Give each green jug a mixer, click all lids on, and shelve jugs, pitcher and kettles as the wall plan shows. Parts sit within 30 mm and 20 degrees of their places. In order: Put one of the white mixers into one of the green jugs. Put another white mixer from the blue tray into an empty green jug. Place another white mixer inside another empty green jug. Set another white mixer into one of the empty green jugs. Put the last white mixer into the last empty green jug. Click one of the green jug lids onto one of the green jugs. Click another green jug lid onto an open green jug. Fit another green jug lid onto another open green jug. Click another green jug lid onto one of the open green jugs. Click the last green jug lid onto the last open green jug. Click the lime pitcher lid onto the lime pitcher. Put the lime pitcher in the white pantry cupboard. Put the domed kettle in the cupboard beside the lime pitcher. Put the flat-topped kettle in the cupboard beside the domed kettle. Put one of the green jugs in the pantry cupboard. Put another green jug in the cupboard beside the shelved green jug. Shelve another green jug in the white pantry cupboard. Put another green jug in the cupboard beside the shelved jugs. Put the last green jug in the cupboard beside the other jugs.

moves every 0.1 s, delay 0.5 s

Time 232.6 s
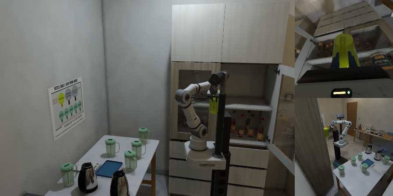C516 R654659794524581553409500542025e567623705

B451496513
B453496513
B455496511
B458496509
B461496507
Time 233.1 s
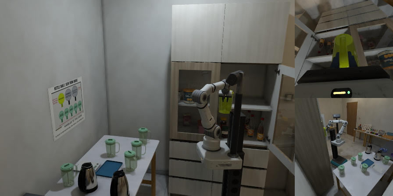C516 R679659796521581555406500535025e598623701

B464496505
B467496503
B471496501
B475496500
B478496499
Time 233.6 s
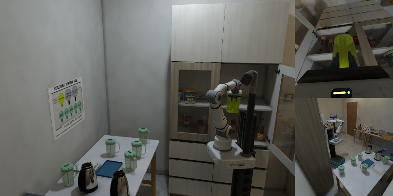C516 R697659798518581556405500530025e624623699

B482496499
B486495499
B489495499
hold
hold
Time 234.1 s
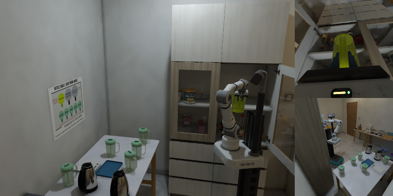C516 R713659801515581557403500526025e641623699

hold
R498499506 B500500500
R499499514
R496499527
R494499539
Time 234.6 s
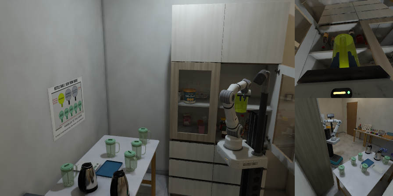C516 R718659802515581557403500526025e647623699

R492499549501499500500
R491498553
R490498555
R491498555
R491498556501499500500
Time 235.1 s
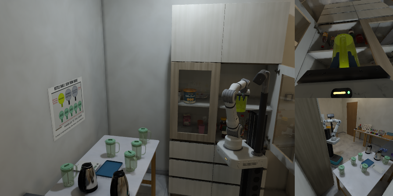C516 R717659807515581556403500526025e653621699

R491498556
R491498555
R492497555
R493497555
R494498555
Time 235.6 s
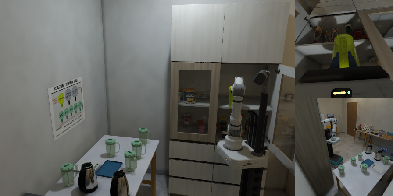C516 R713659834515581556403500525025e674611712

R496498554
R497498553502499500500
R499498552
R500499550
R501499549
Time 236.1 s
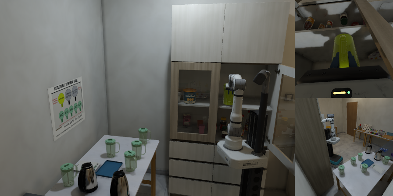C516 R709658860514581556403500525025e682608738

R502499547
R503499546
R503499546
R503499546
R503499545
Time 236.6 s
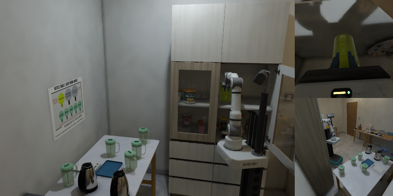C516 R707658890514581557403500524025e686611764

R502502537
R501506528
R500508515
R500509505500500500528
R500506500
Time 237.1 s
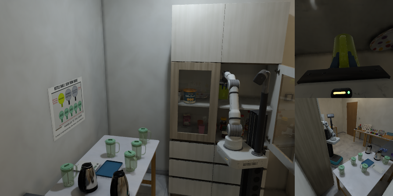C516 R709658914514581557403500524025e689621788

hold
hold
hold
hold
hold
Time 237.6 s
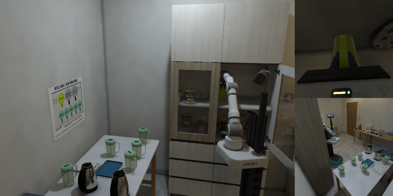C516 R709662927514581557403500524025e690629801

hold
R499499494
R497499486
R494498472
R492497460
R496499450
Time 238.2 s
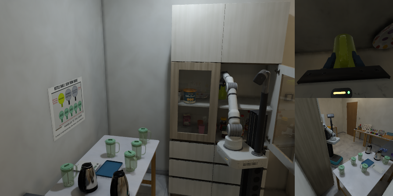C516 R709663926514581557403500524053e690629801

R503502445
R511505445
R516507447
R519508448
R519508448
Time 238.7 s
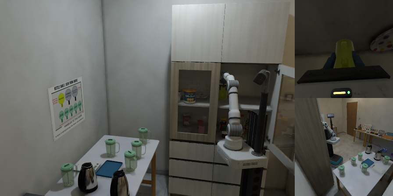C516 R707662914514581557403500524053e688622790

R519508447
R519508447
R518509448
R514510448499501500507
R500514450498502501500
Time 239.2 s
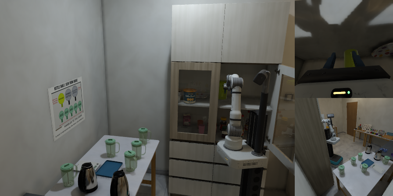C516 R713665889514581557403500524053e687611763

R484518455496504502500
R467521466495505503500
R457522477495506504500
R452523484495506504500
R451523486495506504500
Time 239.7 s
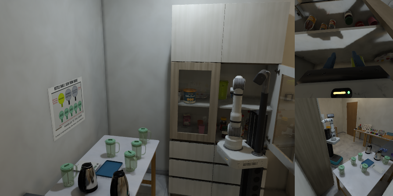C516 R722669859514581557403499525053e683608740

R450522487495506504500
R450522487496507503500
R451522487496507503500
R451522487496507503500
R451522488496507503500
